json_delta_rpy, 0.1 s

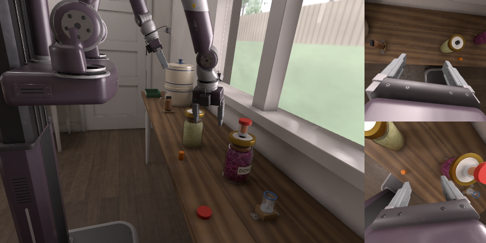R 453 -135 958, 19 13 -97, 76 -65 6, 77. L 386 274 1101, 46 -8 -89, -18 -98 0, 94. Base. Camera 123 -784 1219, 31 88 -35, 95 -31 7

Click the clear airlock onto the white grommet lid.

{"right": {"position": {"x": 2.4, "y": -17.8, "z": -3.2}, "rotation": {"roll": 0.9, "pitch": -0.8, "yaw": -3.7}, "grip": 0.78}}
